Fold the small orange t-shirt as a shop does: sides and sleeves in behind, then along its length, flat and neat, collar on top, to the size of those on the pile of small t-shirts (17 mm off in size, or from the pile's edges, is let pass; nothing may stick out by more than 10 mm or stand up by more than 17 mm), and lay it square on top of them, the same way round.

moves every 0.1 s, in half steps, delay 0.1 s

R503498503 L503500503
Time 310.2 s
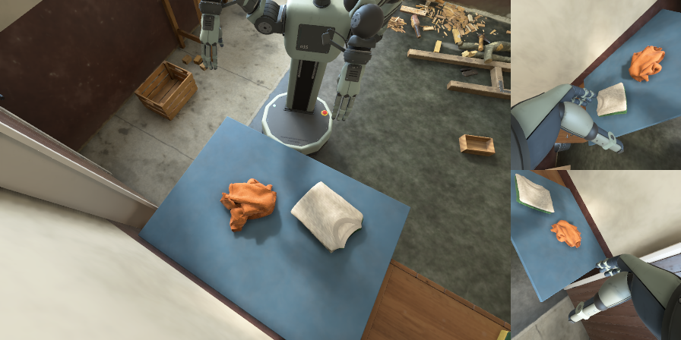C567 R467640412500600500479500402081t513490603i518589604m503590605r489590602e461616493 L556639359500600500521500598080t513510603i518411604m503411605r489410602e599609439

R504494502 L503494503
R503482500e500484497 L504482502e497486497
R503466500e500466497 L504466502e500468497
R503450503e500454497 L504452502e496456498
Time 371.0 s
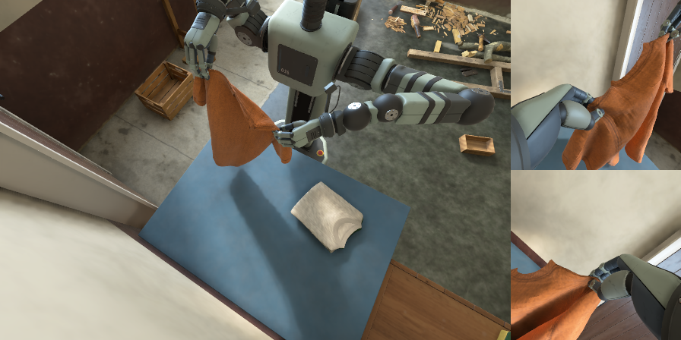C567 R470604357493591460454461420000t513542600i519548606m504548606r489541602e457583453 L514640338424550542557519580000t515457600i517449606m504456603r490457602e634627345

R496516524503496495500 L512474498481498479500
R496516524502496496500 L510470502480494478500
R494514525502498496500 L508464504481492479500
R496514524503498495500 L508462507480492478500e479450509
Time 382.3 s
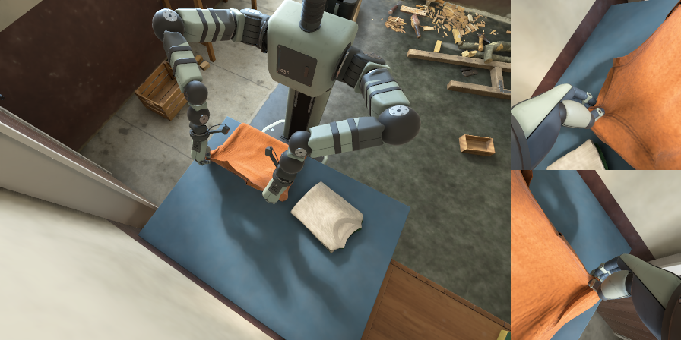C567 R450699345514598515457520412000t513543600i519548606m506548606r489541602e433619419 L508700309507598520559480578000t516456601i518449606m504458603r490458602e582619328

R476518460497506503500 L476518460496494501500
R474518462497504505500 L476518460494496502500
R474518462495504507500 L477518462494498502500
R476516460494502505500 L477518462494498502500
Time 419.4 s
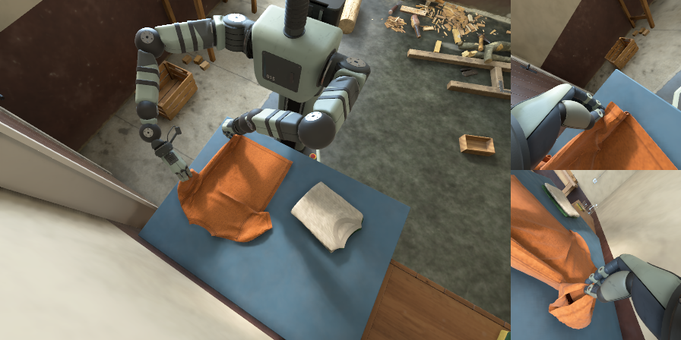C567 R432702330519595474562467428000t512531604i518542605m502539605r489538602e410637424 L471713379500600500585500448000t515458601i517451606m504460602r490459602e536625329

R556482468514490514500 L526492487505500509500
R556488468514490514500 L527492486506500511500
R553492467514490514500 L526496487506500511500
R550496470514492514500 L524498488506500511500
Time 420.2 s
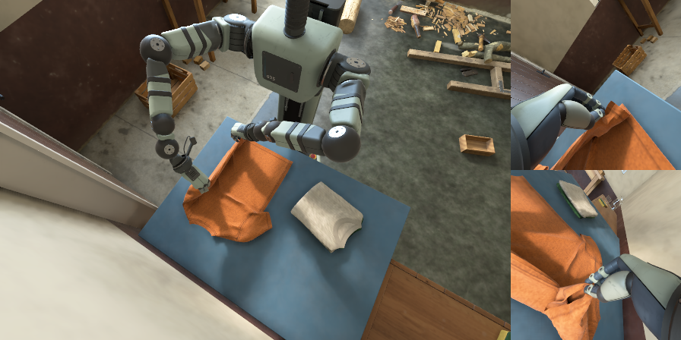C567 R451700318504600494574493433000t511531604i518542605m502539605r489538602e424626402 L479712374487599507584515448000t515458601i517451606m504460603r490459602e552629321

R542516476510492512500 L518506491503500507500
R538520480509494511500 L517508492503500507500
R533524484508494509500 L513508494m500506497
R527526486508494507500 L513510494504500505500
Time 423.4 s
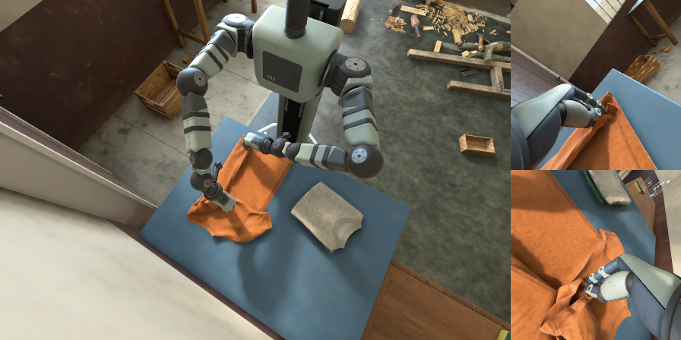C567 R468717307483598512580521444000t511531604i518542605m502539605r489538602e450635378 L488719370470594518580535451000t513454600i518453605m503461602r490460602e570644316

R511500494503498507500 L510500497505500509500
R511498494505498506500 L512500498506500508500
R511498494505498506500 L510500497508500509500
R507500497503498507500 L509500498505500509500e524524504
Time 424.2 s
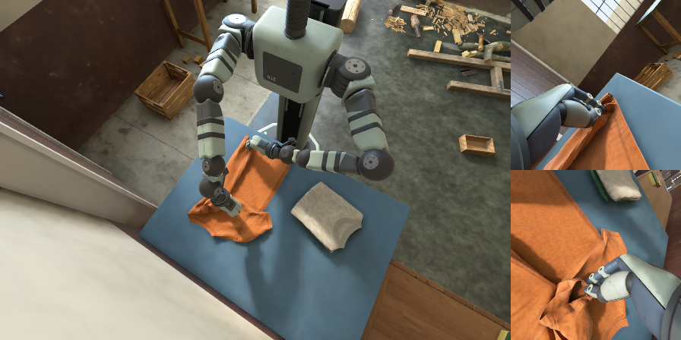C567 R471718304474595517579531448000t511531604i518542605m502539605r489538602e462638374 L491719368460588525575547454000t513454600i518453605m503461602r490460602e580651316

hold
R500498503
hold
L500498503
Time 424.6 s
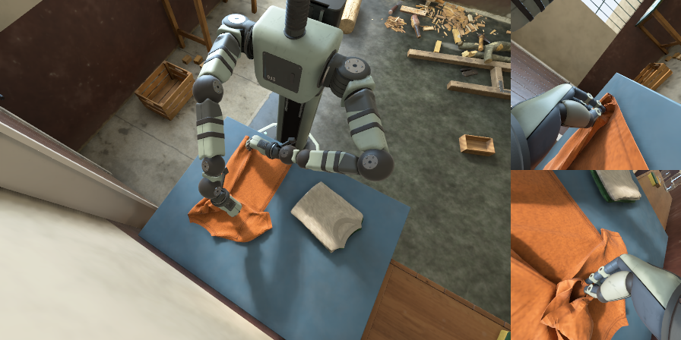C567 R471718304474595517579531448000t511531604i518542605m502539605r489538602e462638374 L491719368460588525575547454000t513454600i518453605m503461602r490460602e580651316

R495498507499500498500 L498498504
R493498508497500497500 L495498507
R492498509497500497500 L492498506
R490498510497500497500 L492498506
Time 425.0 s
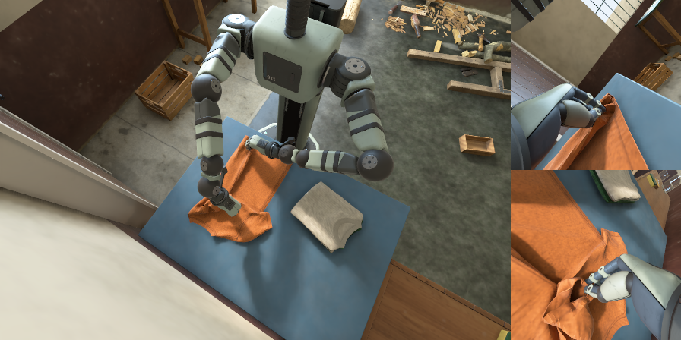C567 R470718305475596516580530448000t511531604i518542605m502539605r489538602e460638374 L490719369460588525575547454000t513454600i518453605m503461602r490460602e579651316

R490498510 L494498505
R489496509497500497500 L495498507
R489496509 L493498508
R489498509497500497500 L492498506
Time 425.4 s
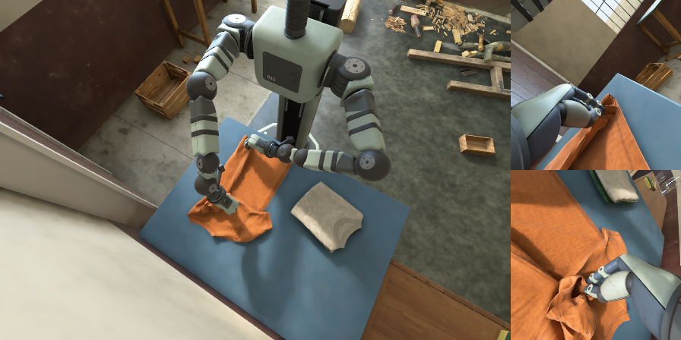C567 R468717306477596515580527447000t511531604i518542605m502539605r489538602e457636376 L489719369460588525575547454000t513454600i518453605m503461602r490460602e578651316

R492498509 L492498506
R492498509499500496500 L494498505
R493496508 L497498505
R495498507499500498500 L498500504
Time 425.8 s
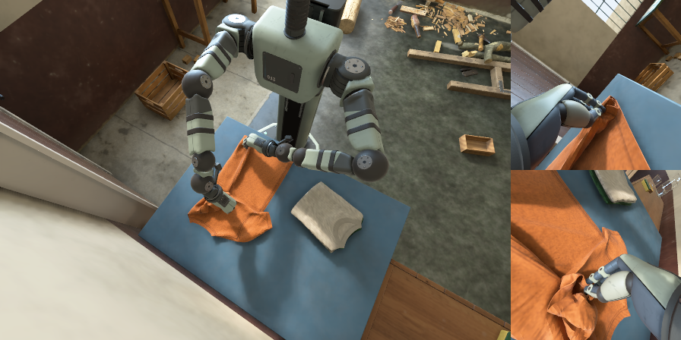C567 R467717307479597514581525447000t511531604i518542605m502539605r489538602e454635377 L488718370460588524575547454000t513454600i518453605m503461602r490460602e576651316

hold
hold
hold
R500498503497502497500t503518493i498488495m502496498r500501500 L500498503495500494500t504480486i498522489m501504498
R501498504496502495500t502513496i499493497m501499499r500503500 L500498503493500488500t502492496i499514494m501499500r500497500
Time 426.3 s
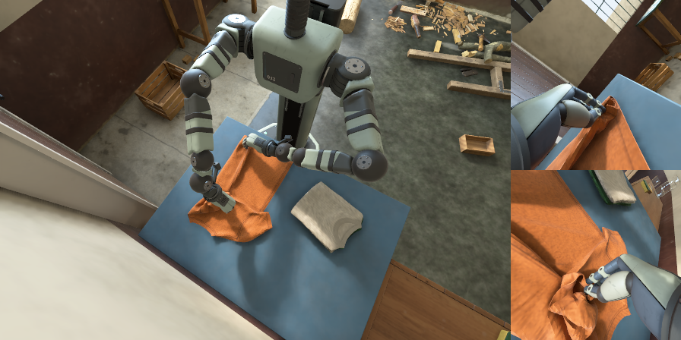C567 R466717307479597513581525447000t511531604i518542605m502539605r489538602e453635377 L487719370460588524575547454000t513454600i518453605m503461602r490460602e576651316

R499500506495502494500t501502500i500505501m500506500r500507500 L500498503490500485500t500511504i499501499m501492503r500493500
R500498503495502494500t501503500i499504501m500505500r500505500 L501500502490500485500t499514505i499501500m500493503
R501498502497502493500t501500500i499507500m501508500r500507500 L503500500489500483500t499520505i498498500m500488503r500492500
R503498503497502493500t502503500i500504499m501503500r500502500 L503500500489500483500t498516504i499501500m500491503r500497500
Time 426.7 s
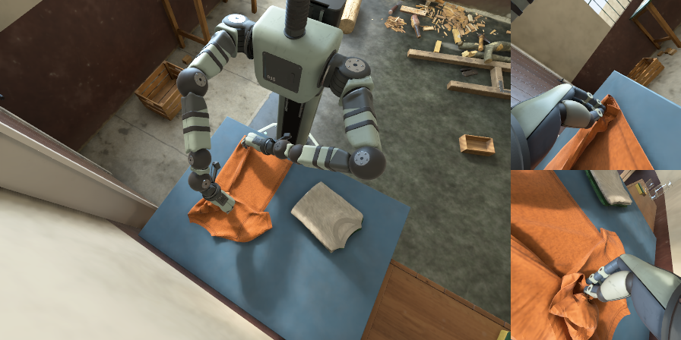C567 R467717307483598511581520445000t511531605i518543606m503544605r489544602e450635378 L488719370469593519579537451000t514459602i518451606m503458604r490455602e572646316

R503500503495502494500t502499500i500509499m501504500r500504500 L503498500490500485500t499508501i500497500m500494501r500495500
R501500502495502494500t501500500i500502500m500501500r500501500 L503498500490500485500t500501500i500499500m500500499r500499500
R501498502495504494500t500496499i500503500m500503500r500504500 L504500499490500485500t500501499i500496499m500498499r500496500
R503498503495504494500t499498500i500499500m500501500r500502500 L506500498489500483500t500499500i500499500m500500499r500499500
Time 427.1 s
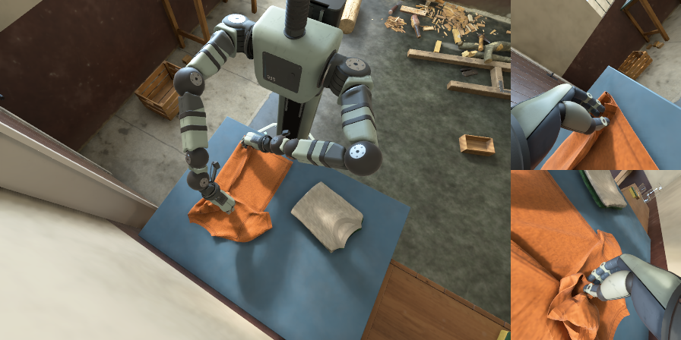C567 R467717307488599508581514443005t513532605i518551605m504548605r489548602e448636380 L489719369479597512583524449011t512473605i518450606m503449606r489450602e567639316

R503498503496502495500t499495500i500503500m500504500r500505500 L507498499489500483500t500503500i500496500m500496500r500496500
R501498502496502495500t500498500i500501500m500501500r500502500 L507498499490500485500t500501500i500498500m500498500r500498500
R503498503495502494500t500495500i500504500m500504500r500504500 L510498497t500505500i500495500m500495501r500495500
R503496503497500493500t500499500i500501500m500501500r500501500e490514503 L515498493499500496500t500501500i500499500m500499501r500499500
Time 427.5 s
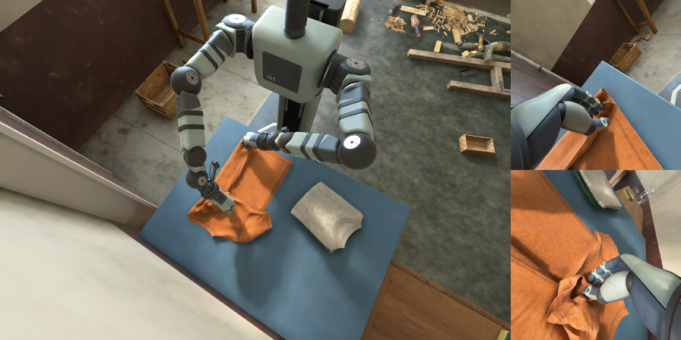C567 R467717306492600505580510441011t512528605i518551605m504551605r489552602e445636381 L490719368491599505585511448015t512474605i518447605m503446605r489446602e561632318

R501492502498500494500t500496500i500504500m500504500r500504500e488512504 L520498489t500504500i500496500m500497500r500497500
R501486502496500495500t500499500i500501500m500501500r500501500 L521498488t500501500i500499500m500499500r500499500
R501484502496500495500t500495500i500504500m500504500r500504500 L524498488t500504500i500496500m500496500r500496500
R500480503496500495500t500498500i500501500m500501500r500501500 L526496487t500501500i500499500m500499500r500499500e534504498
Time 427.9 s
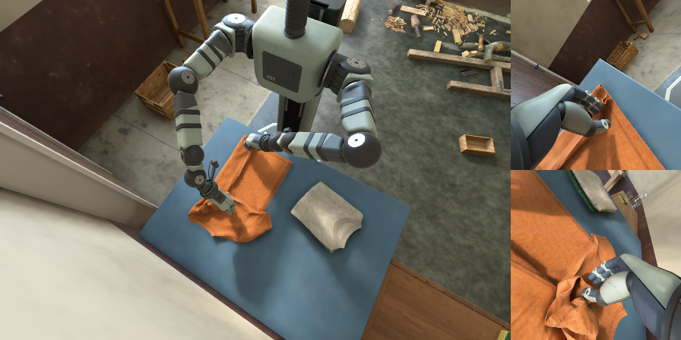C567 R468716306496600503581505441017t512525605i518555605m504554605r489555602e442637382 L494719366493600505585509448021t512478605i518444605m503443605r489443602e564631318

R501480504496500495500t500496500i500504500m500504500r500504500 L526496487t500504500i500496500m500497500r500496500e539504497
R501478504496502495500t500499500i500501500m500501500r500501500 L524494488500498500500t500507500i500494500m500494500r500494500
R498474507497508497500t500496500i500504500m500504500r500504500 L521490488499494498500t500508500i500493500m500493500r500493500
R494470512499514498500t500499500i500501500m500501500r500501500 L520482486496490495500
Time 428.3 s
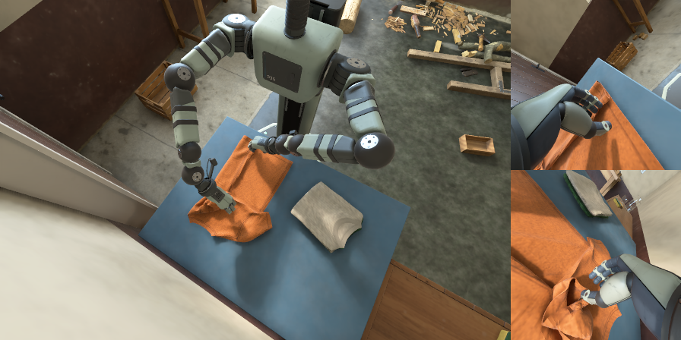C567 R468712306500600500580500440023t512522605i518558605m504557605r489558602e440635384 L499718363493600505585509448029t512482605i518439605m503440605r489439602e572631318

R489462519500518500500t500496500i500504500m500504500r500504500 L520472486496488495500
R486458524500518500500t500499500i500501500m500501500r500501500 L518464488498488494500
R481456531500518500500t500496500i500503500m500503500r500503500 L520458486498488494500
R479454535500518500500t500499500i500501500m500501500r500501500 L520454484497488493500
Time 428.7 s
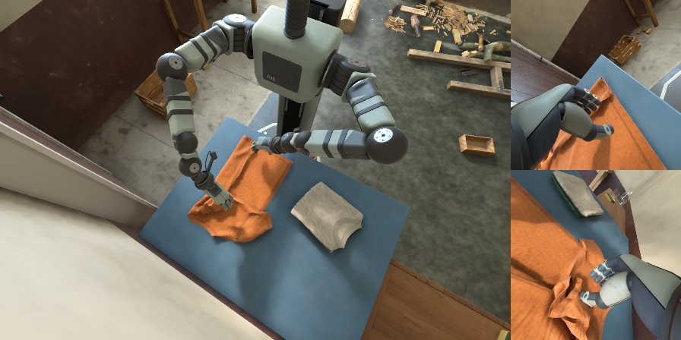C567 R466705309500600500573500432029t512519605i518561605m503560605r489561602e435629389 L503713360495600503589506455039t512487605i518435605m503435605r489434602e578626319

R480456536500518500500t500497500i500502500m500503500r500502500 L521454481495488494500
R480460536500518500500t501499500i500501500m500501500r500501500 L522456480496488495500
R479464538500520500500t501498500i500501500m500502500r500502500 L527458476499484496500
R476466537500522500500i500501500m500501500r500501500 L530458471500478497500
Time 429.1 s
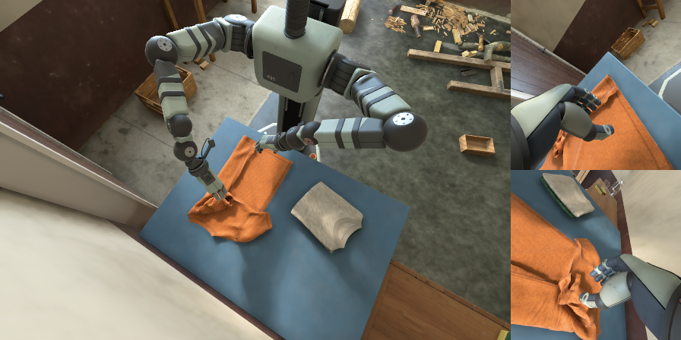C567 R462696316500600500564500423034t512517605i518563605m503563605r489563602e429622398 L508704356499600500593501463040t512487605i518435605m503435605r489434602e585618323

R474468541502524499500e472486545 L534458465500476500500
R471468547502524499500t500499500i500501500m500501500r500501500 L538456461500476500500
R471470549500524500500 L540454457500476500500
R468470549500524500500t500499500i500501500 L542454453499476498500
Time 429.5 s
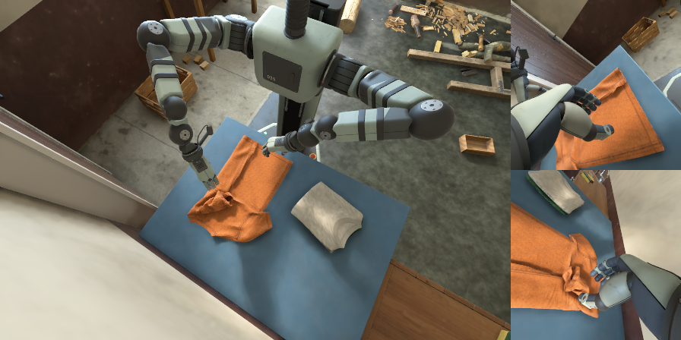C567 R456689324500600500550500413036t513515605i518563605m503564605r489564602e423618408 L515695348500600501598500478040t512487605i518435605m503435605r489434602e599615329

R466472550500524500500 L542454450499476498500
R466472550500524500500t500499500i500501500m500501500r500501500 L542456450500476500500e561526531
R469476551500524500500t500499500 L539458453500476500500e551528525
R471476547500524500500t500499500i500501500 L538460454499476498500e541530519
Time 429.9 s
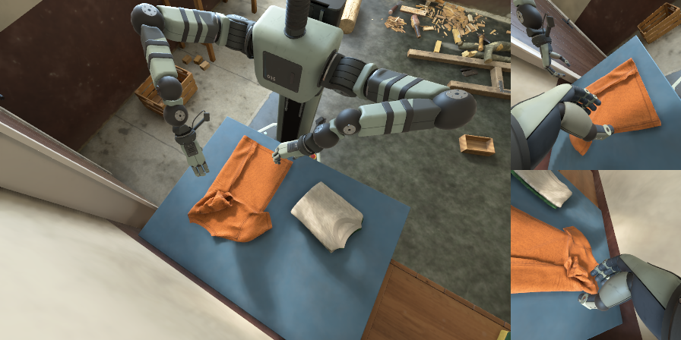C567 R449684334500600500534500406037t513515605i518564605m503565605r489565602e419614420 L523686338499600500600501496040t512487605i518435605m503435605r489434602e614618337

R473478543500524500500t500499500 L537462457499476498500e533530515
R476480540502524499500t500499500r500501500 L534466462499476498500e526530510
R479484535502524499500 L528472467500476500500e516522507
R483486527500522500500 L521478475500478500500e508516504
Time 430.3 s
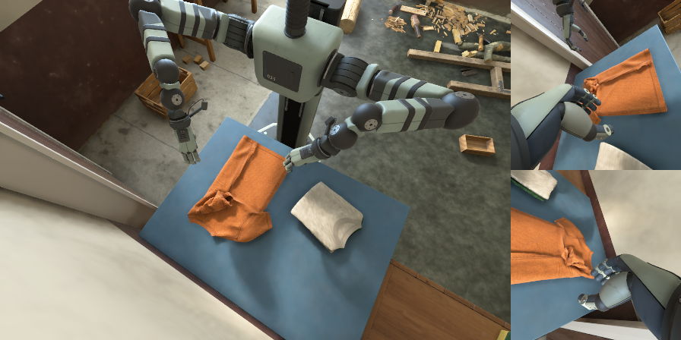C567 R444679343500600500517500401039t513514605i518565605m503565605r489566602e417612431 L531678329500600500599500513040t512487605i518435605m503435605r489434602e622625340

R490490516500514500500 L512486486499486498500e502506499
L505494496499494498500
hold
hold
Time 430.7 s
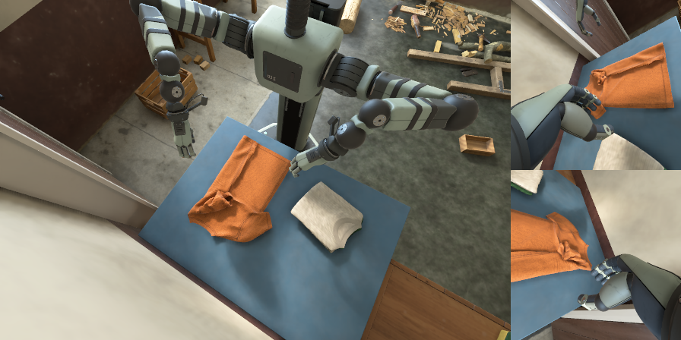C567 R441677347500600500506500400039t513513605i518565605m503565605r489566602e416612434 L534675325500600500597500524040t512487605i518435605m503435605r489434602e624628341

hold
R502508493500508500500t500499500i500501500m500501500
R504520479500516500500r500501500
R504528466501520502500t500498500i500502500m500502500
